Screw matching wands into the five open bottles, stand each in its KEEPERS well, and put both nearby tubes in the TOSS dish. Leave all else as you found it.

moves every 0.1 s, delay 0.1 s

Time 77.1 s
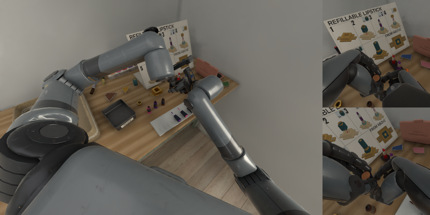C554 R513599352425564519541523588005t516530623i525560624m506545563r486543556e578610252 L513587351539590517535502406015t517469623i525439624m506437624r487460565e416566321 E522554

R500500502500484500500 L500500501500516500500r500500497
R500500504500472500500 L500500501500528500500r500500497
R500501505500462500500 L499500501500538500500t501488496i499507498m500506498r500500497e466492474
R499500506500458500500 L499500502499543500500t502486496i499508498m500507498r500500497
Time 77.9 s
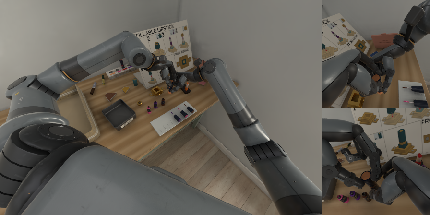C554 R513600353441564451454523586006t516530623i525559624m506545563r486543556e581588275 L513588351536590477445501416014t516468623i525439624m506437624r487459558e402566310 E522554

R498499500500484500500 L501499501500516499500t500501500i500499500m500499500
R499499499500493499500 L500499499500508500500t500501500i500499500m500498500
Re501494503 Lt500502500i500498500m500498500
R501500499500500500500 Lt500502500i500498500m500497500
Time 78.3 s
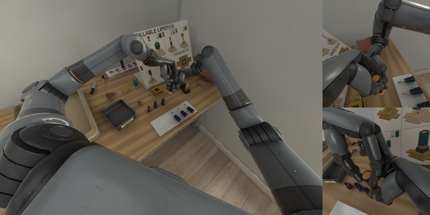C554 R513600353452564439437523574006t516530623i525559624m506545563r486543556e578583280 L513587351532590470429502430018t517470623i525437625m506435624r487460560e404569311 E522554

R501500500500502500500 L500500500500498500500t500505500i501494500m500496500r500500501
R501500500500510500500 L500501500500490500500r500500504
R502500499500521500500 L500500499500479500500r500500505
R504500496500532499500 L500500496500468500500m500499500r500500505e493488496
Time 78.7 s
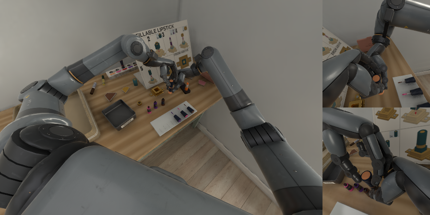C554 R513600353446564445445523580006t516530623i525559624m506545563r486543556e582587275 L513588351535590473437501422027t517475623i525432625m506431624r487460562e401566309 E522554

R504500494500540499500 L500500495500460501500e499491502
R503501493500546500500e512536456 L500500496500454501500r500500502e512495513
R501500493501549501500e498536460 L501499498501451501500i500502500m500501500e528502525
R499499494501542501500 L501498500501457500500t500496500i499505500m500505500r500500501
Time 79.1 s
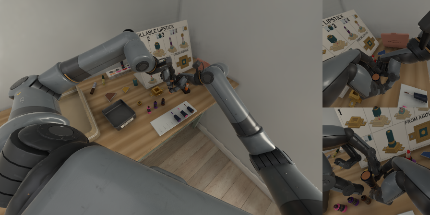C554 R514600352425565487503523597006t516530623i525559624m506545563r486543556e587602258 L513588351543590498494501400028t517475623i526431625m506431624r487460566e406564315 E522554

R498499496501532501500 L501498500501467500500
R499500499500519500500 L500500499501481501500i499506500m500505500
R499500500 L500500499500493501500t500497501i500505500m500505500
L500500499500498501500
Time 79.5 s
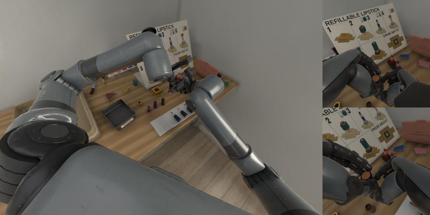C554 R514600352425564519541523588006t516530623i525559624m506545563r486543556e583608253 L513587351540590517535503406019t517472623i525437625m506436624r487460567e415566321 E522554

R500500500500500500500 Lt500501500m500501500
Lt501492497i500504498m500503498r500500499
R500500500 Lt502485495i499507497m500506497r500500497
R500500501500495500500 L500500500500506500500t502482495i499508497m500507497
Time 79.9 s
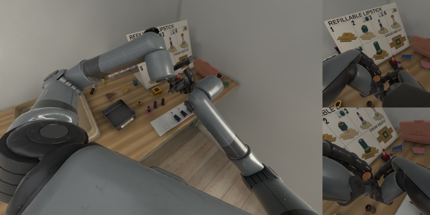C554 R513600352425564519541522588006t516530623i525559624m506545563r486543556e583608253 L513587351539590518535503406016t517471623i525439625m506438624r487460566e416566321 E522554

R500501502500487500500 L500500501500514500500t502483495i499509497m500508497r500500497
R500501503499475499500 L499500501499524500500t501487496i499508498m500507497r500500497e472496482
R500502505499465499500 L499501502499535500500t501489497i499507498m500506498r500500497
R499501506500459500500 L499500502499542500500t501487497m500507498r500500497
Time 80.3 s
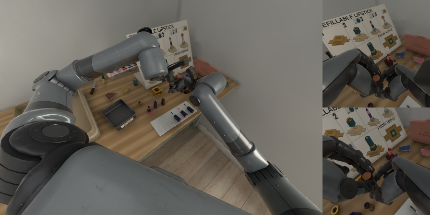C554 R513600352424564497516523596006t516530623i525559624m506545563r486543556e588601259 L513588351542591505508502400014t517470623i525440624m506438624r487460562e405563314 E522554

R498500506500457501500 L500499502500543499500t502485495i499508497m500508497r500500497
R498499505500459501500 L500498503500541498500t502483494i499509497m500509496e493508490
R498499504500462500500 L500498503500538498500t502485495i499508497m500508496r500500498
R497499503500471500500 L500498502500529498500t501493498i500504499m500504499r500499500
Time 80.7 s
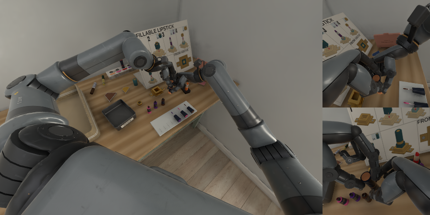C554 R513600353439564453457523587006t516530623i525559624m506545563r486543556e585586275 L513588351537591479448501414014t517469623i525440624m506438624r487460559e401565310 E522554

R498499501500481500500 L500499501500518499500t500501500i500499500m500499500r500500501
R499499499500490500500 L501499500500510500500t500501500m500498500
Lt500501500i500498500m500498500
Lt500502500i500498500m500498500
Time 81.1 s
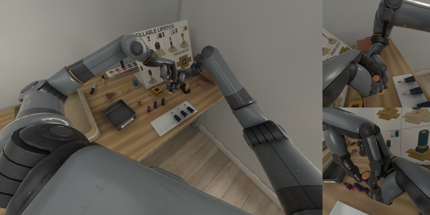C554 R513600353452564439436523574006t517530623i525559624m506545563r486543556e580581280 L513588351532590470429502430018t517472623i525438625m506437624r487459560e404568311 E522554

Lt500504500i500496500m500496500
R501501500500507500500 L499500499500492500500t500505500i501493500m500495500r500500503
R502501499500518500500 L499500499500482500500r500500505
R504500497500529499500 L500500497500471500500t500501500r500500505e492489495
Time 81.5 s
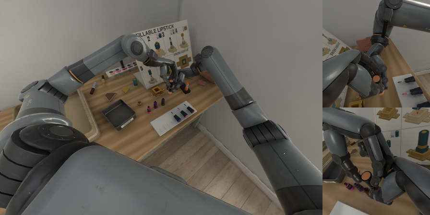C554 R513600353448564443443523579006t516530623i525559624m506545563r486543556e583585276 L513588351534590473435501424027t517476623i525433625m506432624r487460561e402566309 E522554

R504500495500538499500e523533460 L501500495500462501500r500500504
R503500493500544500500e516535457 L500500496500457501500e507492509
R501500493500547500500e506534460 L500500498500453500500e522501520
R500499494501544501500e493530469 L501499499501455500500t500496500i500504500m500504500r500500501
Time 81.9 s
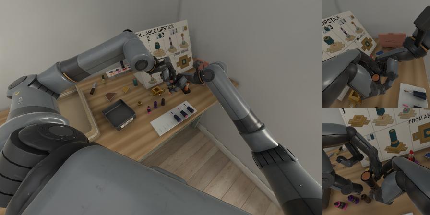C554 R514600352426565482497524597006t516530623i525559624m506545563r486543556e590599260 L513588351542590495488501401029t517476623i526430625m506431624r487460566e404564313 E522554

R499499496501536501500 L501498500502464500500t500491500m500505500
R499499497501524500500 L501499499501476501500t500494500i500505500
R499500499500511500500 L500500499500488501500i500505500m500505500
R499500500500503500500 Lt500502500i500505500m500505500
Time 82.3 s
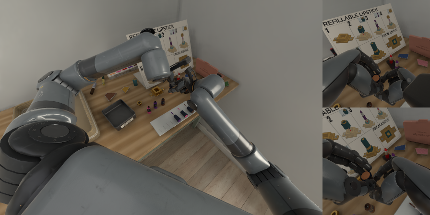C554 R513600352425564518541522589006t516530623i525559624m506545563r486543556e585606254 L513588351540590517534503406019t517470623i525435625m506435625r487460567e415566321 E522554

Lt500499500i500501500m500501500
R499501500500497500500 L500500500500503501500t501490498i500502499m500503498r500500498
R500501502499490500500 L500500500500510501500t502482495i500505498m500505497r500500497
R501501503499480499500 L500500501499520500500t502481494i499507497m500507496
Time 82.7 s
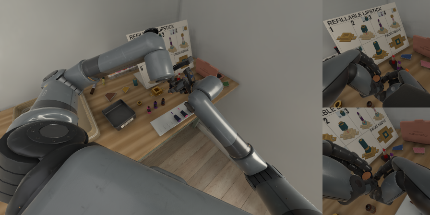C554 R513600352424564516538523590006t516530623i525559624m506545563r486543556e586605254 L513588351539590516532503405016t517469623i525438624m506437625r487460566e414565320 E522554

R500501504500469499500 L499501501499531500500t501487496i499507498m500508497r500500497e467495477
R499501505500461500500 L499501501499539500500t501487496r500500497
R499500506499457501500 L499499502500543499500t501485495i499507498m500509497
R499499506500457501500 L500498503500543498500t502483494i499508497m500510496r500500497
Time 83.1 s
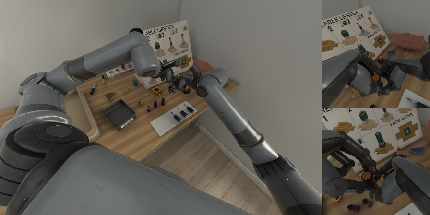C554 R513601352427564478492523597006t517530623i525559624m506545563r486543556e591593265 L513589351541591494483501401014t517468623i525438624m506436624r487460562e401562311 E522554

R498499505500460501500 L500498504500539498500e499513495
R497499503500467500500 L500498503500532498500r500500497
R497499501500477500500 L501499501500523498500t501485495i499507498m500509497r500499497
R499499500500489500500t500509498i499494498 L501499500500514499500t500489497i500505499m500507498
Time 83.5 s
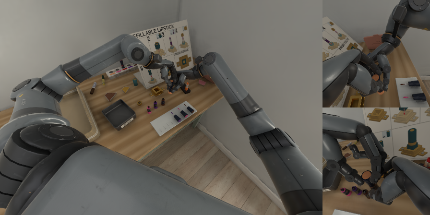C554 R513600352448564443443523578006t518529623i525559624m506545563r486543556e582581279 L513588351534590473435502424013t518467623i525439624m506437624r487460559e403568310 E522554

R501499499500501500500t500501500i500499500 Lt499488497
R502500499500507500500t500499500i500501500 Lt499489497r500499499
R501500499t500498500i500502500 Lr500498499
R500500500500502500500t500498500i500502500
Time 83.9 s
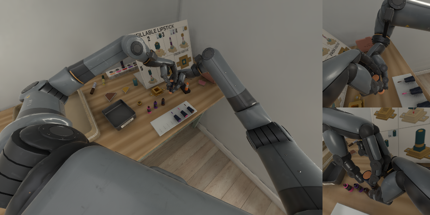C554 R513600352448563443443523579008t517528624i525560624m506545563r486543556e583582278 L513588351532590470429502429014t517468623i525439624m506436625r487458557e403569311 E522554

Rt500497500i500503500
R500500500t500495500i501507500m500499503r500499503
Ri501507500m500499507r500499505
Rt500498500m500499508r500499505
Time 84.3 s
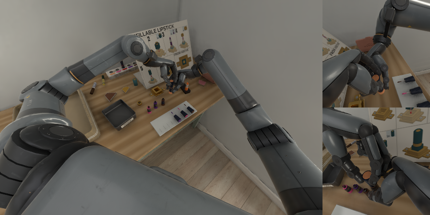C554 R513600352447563444444523579014t517524624i525565624m506544565r487542558e584583278 L513588351532590470429502429014t517468623i525439624m506436625r486457556e403569311 E522554

Ri500503501m500499507r500499506 Li500504499
Rm500500505r500499505
R502498502r500499504 L500499500
R505497504501500500500m500501502 Lt501489497
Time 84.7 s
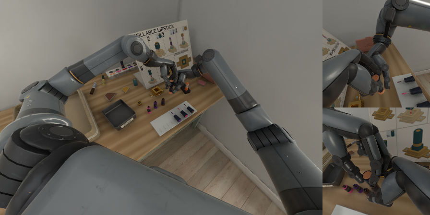C554 R513600353447563444444523579017t517523624i526570625m506543573r487541565e584582278 L513588351532590470429502429014t517468623i525439624m506436625r486457556e403569311 E522554

R508495506503498500500r500500501 L499498499
R511495506505496500500t500502500i500498500m500500501r500500501 L498497498
R512496502510493499500t500503500i500496499 L493496500
R513498498515489499500t500501500i500498500 L487495502500499500500
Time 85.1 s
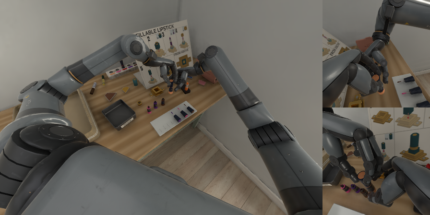C554 R517599355449567445440519578016t517524624i525569625m506544575r487540566e584580279 L512587351532590470429502429014t517468623i525439624m506436625r486457556e402568310 E522554

R512500492518486499500t500501500 L477493507501497500500
R510502488521484499500 L467491512501495501500
R510503486522483499500 L457491516501493501500
R510504485523483500500 L450490520502492500500
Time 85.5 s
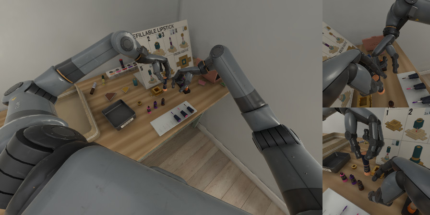C554 R522599352461582458425498566014t517525624i525567625m506544575r487540567e588583275 L500584355533590473434502425014t517468623i525439624m506436625r486457556e394563302 E522554

R510505485523483500500 L446489521502491500500t501487496i500505499m500508497
R510505485522483499500 L446490522502490501500t501485495i500506498m500509496e484495475
R511505484522483499500 L446493522503488502500t501484495e487502476
R511505484522483499500 L446496522504485501500t501485495
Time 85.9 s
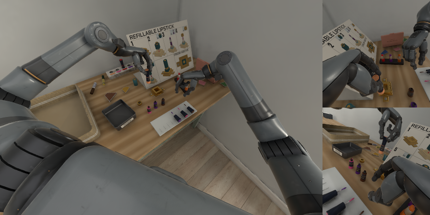C554 R527602346470593480411480540014t517525624i525567625m506544575r487540567e594588267 L477580365537591482445505416013t517468623i525439624m506437625r486457556e387560291 E522554

R511505485522483499500 L447500522504481501500t501484495i500506498m500510496
R512505485522483499500 L447504522505477502500t501483494i500507498
R512506484522483499500 L449506523506475502500
R512507484522483499500 L450508525507474502500
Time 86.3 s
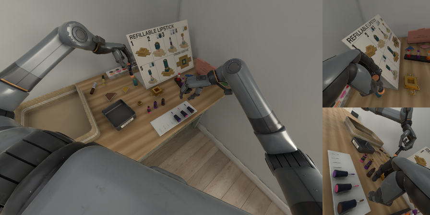C554 R533604340473596506404473508014t517525624i525567625m506544575r487540567e598593259 L454580375538593500473511404013t517467623i525439624m506437624r486457556e382562280 E522554

R512507484522483499500 L452509529507473502500
R511507484522483499500 L455510532507473502500
R511506486521484499500 L458511537507473502500
R511506487519485499500 L461511540507473502500e503491513
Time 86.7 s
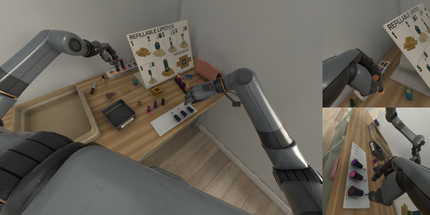C554 R537607334470590532406477474014t517525624i525567625m506544575r487540567e602597249 L434584389531592523511521403013t517467623i525439624m506437624r486457556e381560277 E522554

R508505492512491499500 L466512538507475502500
R502502497504497500500 L471516533506478501500
R500500500500499500500 L479519525505484501500
L486520517504490501500
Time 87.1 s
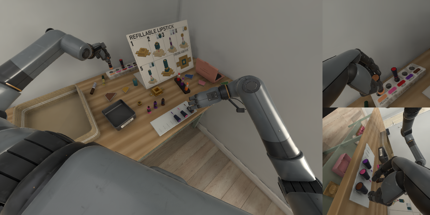C554 R540608331466585541410483461014t517525624i525567625m506544575r487540567e602598245 L419590405518590540542529414013t517467623i525439624m506437624r486457556e383558284 E522554

L493514508502495501500
hold
Lt501485495i500506498
Lt500490497i500504499m500508497
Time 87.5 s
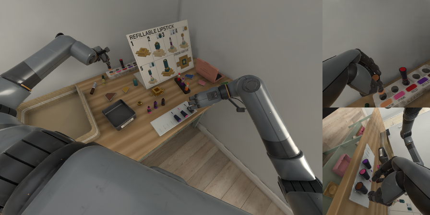C554 R540608331466585541410483461014t517525624i525567625m506544575r487540567e602598245 L416595408515589543547532418013t517467623i525439624m506437624r486457556e384560286 E522554

L500501500
Lt500489497
R500502500 L500501500
R500505500 L500503500501499500500
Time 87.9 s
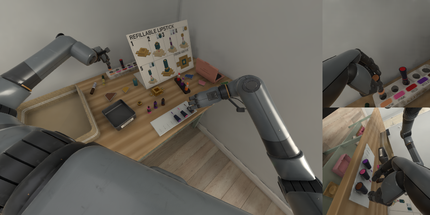C554 R540608331466585540410483461014t517525624i525567625m506544575r487540567e602598245 L416595408515589543548532418014t517468623i525439624m506437625r486457556e384560286 E522554

R500509500 L499506499502499500500
R500513500 L499509499502500500500
R500515500 L499509499
R500514500t500501500i500497500 L500508499501500500500
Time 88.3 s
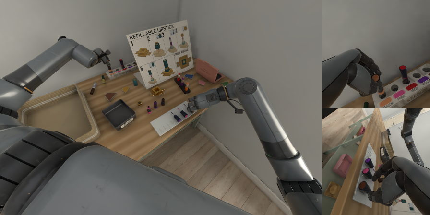C554 R540613332466585540410483461014t517525624i525567625m506544575r487540567e602600244 L416598408514588545548533419014t516468623i525439624m506437625r486457556e384562285 E522554

R500511500t500505500i500494500 L501506499
R500508500i500494500 L501504498
R500504500t500504500i500494500 L500501499498499498500
R500502499t500501500i500497499 L499500501496500496500
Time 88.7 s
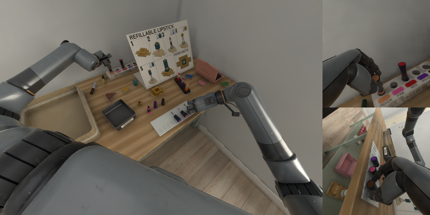C554 R540617332466585541410483460008t517529624i525563626m506544575r487540567e601600243 L416601408515588545548533419014t516468623i525439624m506437625r486457556e384563284 E522554

R500502500499500500500t501506498i499492497m500500498r500500499 L497500505493500495500
Rt502512497i499488495m500500497r500500497 L495500507490500493500
R500502500t503514496i499486495 L494500508489500492500e506503512
Rm500500497r500500497 L494502507490500492500i500503499m500507497
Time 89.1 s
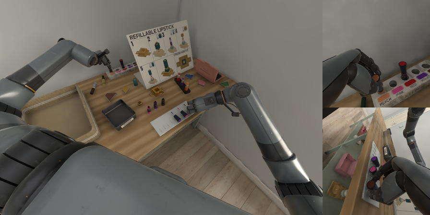C554 R540617332466585540410482461006t516529623i525561625m506544573r487540565e601601243 L415601409523591534551519416014t516468623i525439624m506437625r486457556e386563289 E522554

Rt504514496m500500497r500500497 L496504506493500494500
Ri499486495m500500497r500500497 L497505505495500496500
Rm500500497r500500497 L498507503m500508497
L499507501
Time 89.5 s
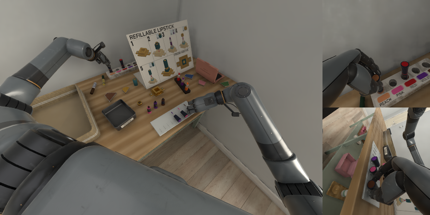C554 R540617332466585540410483461005t515530623i525561625m506544569r487540561e601600243 L413603411530592525552506415014t516468623i525439624m506436625r486457556e388565292 E522554

Rt504513497m500500497r500500497 L499505500500500500500
hold
Rm500500497r500501498 Lt501487496i500505499m500509497
Lt501485495i500506498m500510496
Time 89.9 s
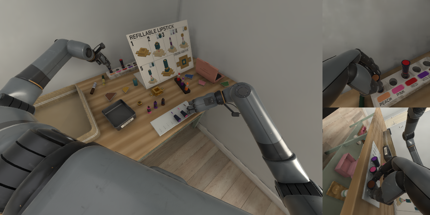C554 R539617332466585540410482461005t515530623i525561625m506544565r487541558e601600244 L413604412531592525552506415014t517468623i525439624m506436625r486457556e388565292 E522554

Lt501486495m500509496
R500498500m500501498r500501499 Lt500494498i500502499m500504498
R500493500 L500501501499501500500t500501500i500499500m500499500
R499487501498502501500t504509498i499490497r500501499 L500501501499502500500t500501500i500498500
R497482502496504502500t503505499i499494498 L500501500500503500500t500502500i500498500m500498500
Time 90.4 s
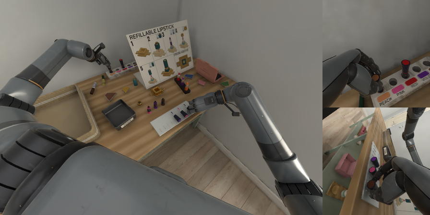C554 R539615332466585540410482461006t516530623i525561625m506545563r487542557e601600244 L413604412531592524551505414016t517469623i525438624m506435624r486457556e388565293 E522554

R494479504493508503500m500500501 Lt500502500i500497500m500498500
R492479505489511505500r500500501 L500500500500501500500t500505500i500495500m500495500
R489481506486514506500 L500498500500501500500t500507500i501493500m500494500r500501505
R488485507484517507500 L500495500r500503506
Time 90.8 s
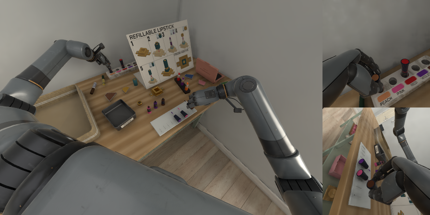C554 R537607333466588533407473477007t517529624i525561625m506545564r486542557e601598248 L413604412531592523549505413023t517472623i525434624m506432625r486457556e389566293 E522554

R487486507482519508500 L502490498i500496500m500498500r500502507
R487485506482519508500t501507498i499493498m500500501 L505485495r500501506
R487486506482519508500t502509498i499491498 L511481487500503500500
R487486507483519508500t502510497i499490497m500500499r500500499 L518478479500507499500t500501501r500500503
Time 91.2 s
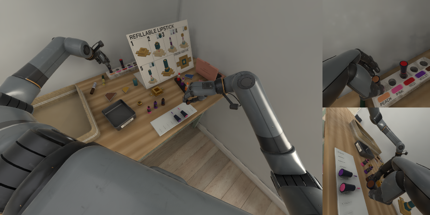C554 R531600336463591518409461512007t517529623i525561625m506545565r486542558e599599250 L415599410531592523548505412032t517477623i526429624m506429624r487459565e387562291 E522554

R487487507483518508500t502511497i499488496m500500499 L527481470499512499500e491495483
R487488506482518508500t502510497i499490496 L534485463499517499500e491501479
R487491506482519508500t502511497i499489496 L539490460499521499500e493507480
R487493506482519507500t503513497i499488496 L543494460499523499500
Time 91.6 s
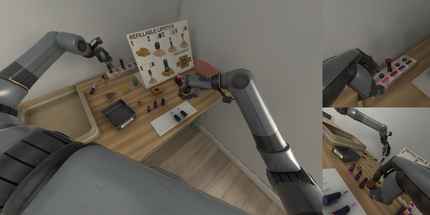C554 R525595338456589504422459548007t517529623i525561625m506545564r486542557e597599252 L427592396536592515530504405033t516478624i526429624m506429624r487459567e383562282 E522554

R487496506482519508500t503514496i499486495 L546499462499525498500
R487498506483519508500 L547502465498527498500
R486500506482519508500 L549504466498528498500
R486500506482519508500 L550504468499527498500
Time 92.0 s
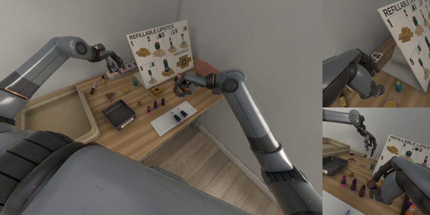C554 R519593341445583495445469577006t517530623i525561625m506545564r486542557e593601253 L448592379541591499492502400033t516478624i526429624m506429624r487459567e383567280 E522554

R486501506482519507500 L551501475499525498500
R486500505482519507500 L552498483499523498500
R486500505482519508500 L552495493499520499500e517506534
R487500505482519508500 L548493501499515499500
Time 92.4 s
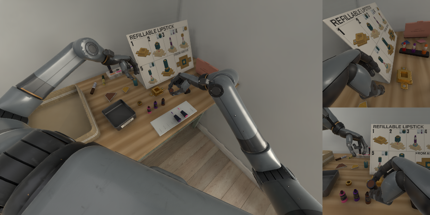C554 R512593343434574490472489595006t517530623i525561625m506545564r486542557e588604254 L470592369539590483457502410033t516478624i526429624m506429624r487459567e388570290 E522554

R487502504482519508500 L533494503500509499500
R488503503483518507500 L513497501500504499500
R490504501484517507500 L502499499
R492506501485516506500t502512497i499487496
